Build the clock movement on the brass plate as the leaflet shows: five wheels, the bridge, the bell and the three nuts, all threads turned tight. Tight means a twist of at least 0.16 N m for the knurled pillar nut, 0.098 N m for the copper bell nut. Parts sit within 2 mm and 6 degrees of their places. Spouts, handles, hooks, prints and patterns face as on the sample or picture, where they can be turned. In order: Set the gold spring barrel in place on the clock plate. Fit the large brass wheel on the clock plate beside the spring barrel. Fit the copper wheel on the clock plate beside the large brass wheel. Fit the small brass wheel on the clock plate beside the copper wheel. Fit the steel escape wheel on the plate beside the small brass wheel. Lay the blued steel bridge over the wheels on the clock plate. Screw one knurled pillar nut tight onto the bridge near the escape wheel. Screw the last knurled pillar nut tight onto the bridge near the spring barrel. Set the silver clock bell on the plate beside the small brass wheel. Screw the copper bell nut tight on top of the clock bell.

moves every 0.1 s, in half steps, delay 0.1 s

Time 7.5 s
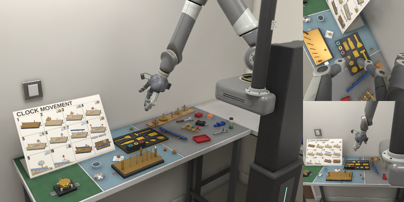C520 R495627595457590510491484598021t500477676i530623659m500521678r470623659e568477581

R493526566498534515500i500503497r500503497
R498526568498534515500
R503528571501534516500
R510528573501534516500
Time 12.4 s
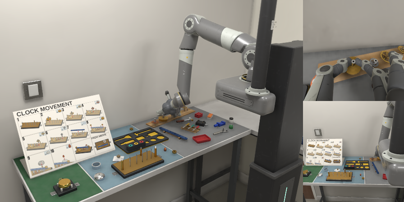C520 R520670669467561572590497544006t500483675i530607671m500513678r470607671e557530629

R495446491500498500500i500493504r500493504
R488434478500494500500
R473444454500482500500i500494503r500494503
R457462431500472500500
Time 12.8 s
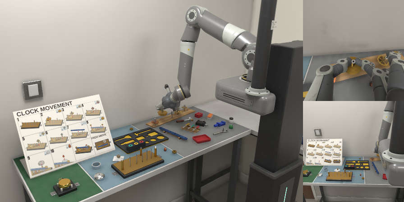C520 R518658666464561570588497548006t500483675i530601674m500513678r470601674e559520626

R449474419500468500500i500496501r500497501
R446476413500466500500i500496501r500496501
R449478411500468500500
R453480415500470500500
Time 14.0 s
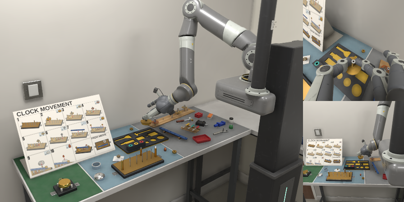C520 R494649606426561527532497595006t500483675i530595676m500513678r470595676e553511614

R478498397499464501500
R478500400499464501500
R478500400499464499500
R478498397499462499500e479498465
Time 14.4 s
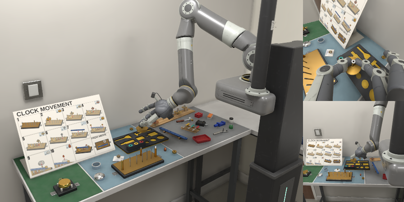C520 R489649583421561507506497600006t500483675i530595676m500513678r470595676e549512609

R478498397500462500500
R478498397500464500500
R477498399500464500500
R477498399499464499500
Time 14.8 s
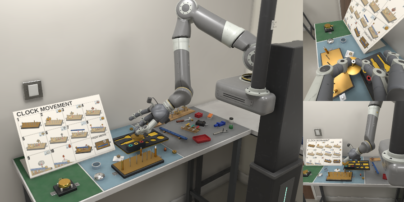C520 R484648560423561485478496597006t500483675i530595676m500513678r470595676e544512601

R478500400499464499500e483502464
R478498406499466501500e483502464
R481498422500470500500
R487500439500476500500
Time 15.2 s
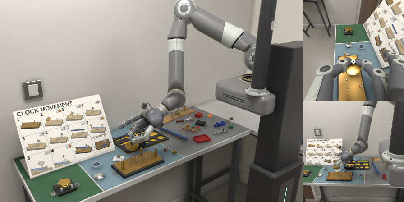C520 R479648538429561465454496588006t500483675i530595676m500513678r470595676e539512593

R493512466
R498522486499496499500
R500516497
hold
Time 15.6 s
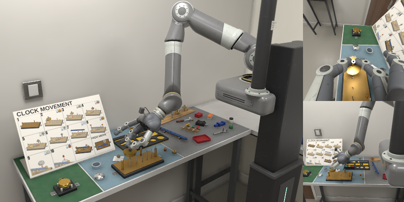C520 R477651531433562459446497584006t500483675i530595676m500513678r470595676e537515590

R500498503
hold
hold
hold
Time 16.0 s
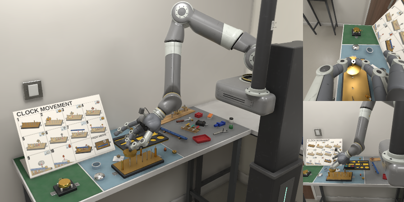C520 R477652531433562459446497584006t500483675i530595676m500513678r470595676e536516591

R500504500501500501500
R499510499504500502500
R499514499
R500514497
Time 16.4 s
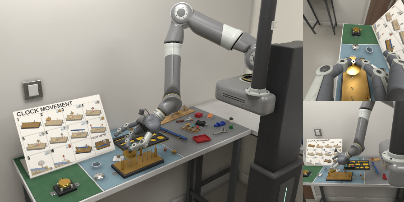C520 R477653531432562460446495584006t500483675i530595676m500513678r470595676e536517590

R501514499
R501518501
R501530501
R500542500e482540498
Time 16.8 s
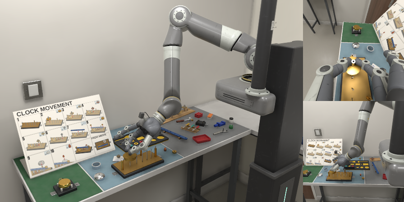C520 R477657531432562460446495584006t500483675i530595676m500513678r470595676e534520590

R500544500
R500538500
R500528500
R500516500
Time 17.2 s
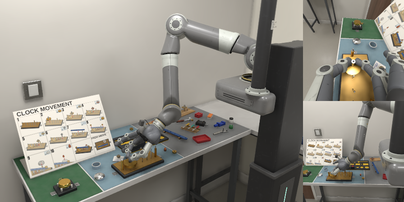C520 R477666531432562460446495584006t500483675i530595676m500513678r470595676e531529590

R500506500
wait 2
R500500500t500505498m500491496
Rt500501500m500499500
Rt500498500m500501500
Rt500497500m500503500
Rt500496500m500503500
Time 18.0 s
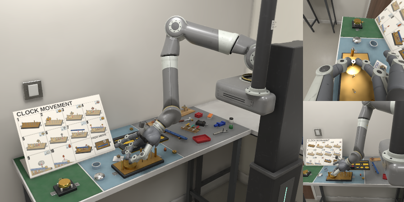C520 R477668531432562460446495584009t500482676i530595676m500514678r470595676e530531590

Ri500502499m500504500r500502499
Ri500504498m500504500r500504498
Ri500516492r500516492
Ri500520489r500520489
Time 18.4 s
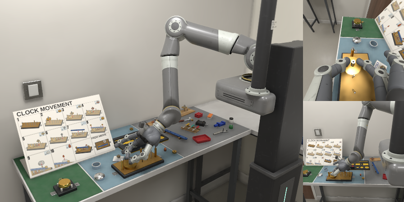C520 R477668531432562460446495584016t500479676i530597675m500518678r470597675e530531590

Ri500516490r500516490
R501492499i500515489r500515489
R501476499i500510492r500510492
R504458507500502500500t500499500i500508494m500501500r500508493
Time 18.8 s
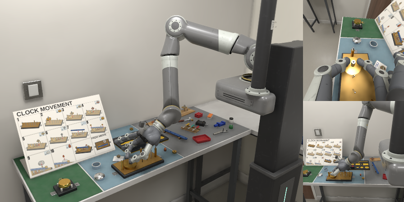C520 R477666531432562460446495584017t500479676i530619662m500519678r470618662e530531590

R508448520500504500500i500504497e521446502
R518456543500510500500r500502498
R530474568500516500500t500499500
R539488586499522501500
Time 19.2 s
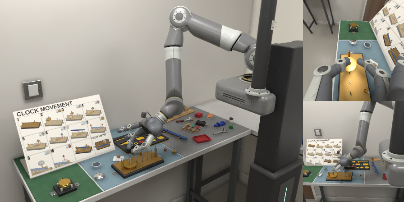C520 R480657538430562464451495587019t500478676i530624658m500520678r470624657e534521592

R542494595499524501500e528496553
R543494596499524501500i500501499e531496553
R543494596499524501500e534496554
R543494596499524501500
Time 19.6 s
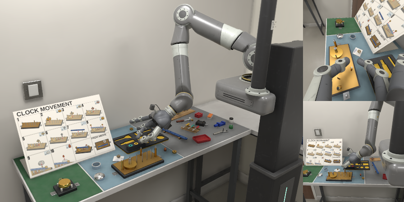C520 R489655559425562477468496595020t500477676i530624658m500520678r470624657e541519603

R542494598500526503500
R543494599501526501500
R543494596500524500500e542494545
R542494595499524501500e541492541
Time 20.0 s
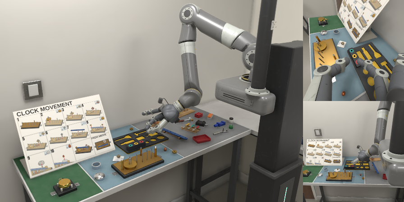C520 R499654581421561492486496599020t500477676i530623658m500520678r470624657e550518615

R542494598500526503500e544496541
R542494598501526501500e547496541
R543498596500524500500e547494538
R543498596499524501500e546496534
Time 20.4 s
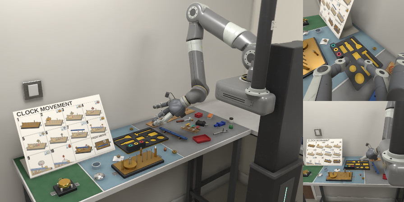C520 R508652602420560507505496600020t500477676i530623658m500520678r470624657e560516624

R542500598500526503500
R541502596501526501500
R542506598500524500500
R542506598500524500500e539502524
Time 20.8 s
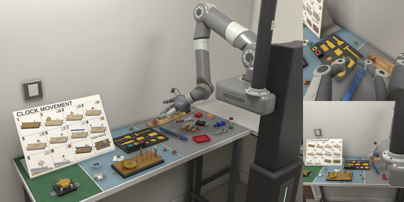C520 R517653624422559521524496597020t500477676i530623658m500520678r470624657e570516632

R542508598501526501500e533504521
R541510596501526501500e533506521
R541508596501526501500e535506520
R542508598501524501500e531504518
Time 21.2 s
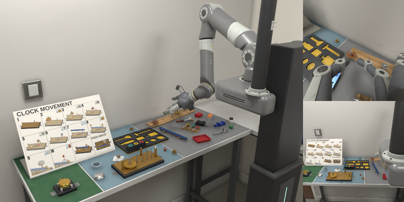C520 R526655646427559535541497591020t500477676i530623658m500520678r470624657e579517637

R542508598500524500500
R541508596500526500500
R541508596501526501500
R541508596501524501500e518508511
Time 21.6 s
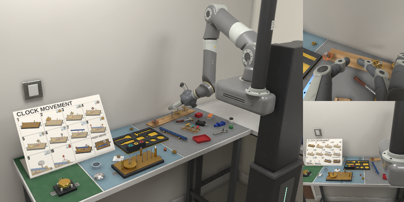C520 R535656668434558548558497582020t500477676i530623658m500520678r470624657e586518641

R541508596500524500500i500502498
R535506585501524499500
R529506569503520500500
R518512546501514501500
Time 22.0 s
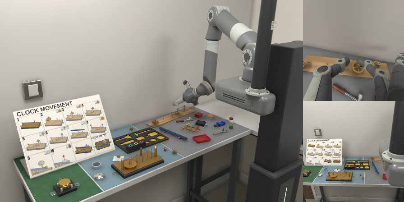C520 R544658688444557559571497570020t500477676i530623659m500520678r470624657e590520643

R509522522
R504520507
R501510501
hold
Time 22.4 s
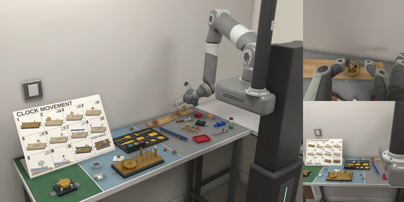C520 R546662693446557562574497567020t500477676i530623659m500520678r470624657e591524646

hold
hold
R499510499
R499520499
R500526500
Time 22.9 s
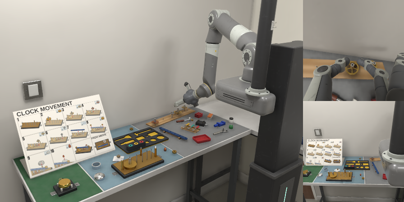C520 R546663692446557562574497567020t500477676i530623659m500520678r470624657e591525646

R500526500e488524505
R500524500e487522504
R500520500e496518504
R501514499e497512503
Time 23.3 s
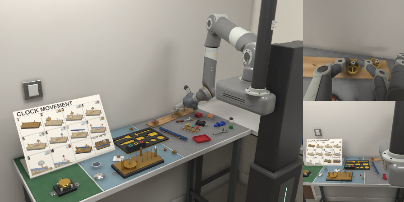C520 R546668693446557562574497567020t500477676i530623659m500520678r470624657e590530647

Re499504501
R500502500
hold
R500500500
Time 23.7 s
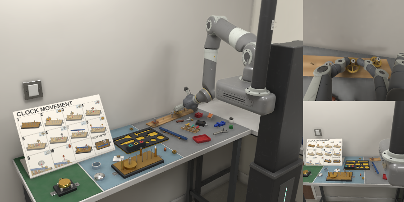C520 R546670692446557562574497567020t500477676i530623659m500520678r470624657e589532648

Rt500504500i500502498m500495500
Rt500505500
Rm500494500
Rt500505500m500494500
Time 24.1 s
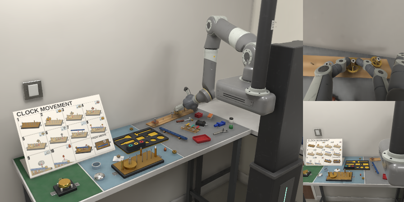C520 R546670692446557562574497567013t500480676i530622659m500517678r470624657e589532648

Rt500505500m500494500
Rt500501500m500497499
Rt500505497i500500499m500490495r500497503
Rt500509496i500496503m500484492r500494505
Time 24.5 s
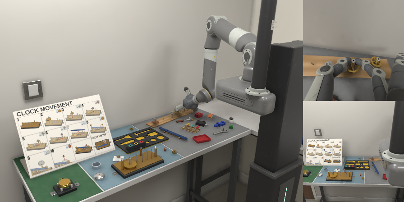C520 R546670692446557562574497567009t500482676i530622660m500514679r470624657e589532648

Rt500511495i500493506m500483492r500493506
Rt500512496i500493505m500483493r500492506
Ri500495504r500492506
Rt500511496i500496503r500492506
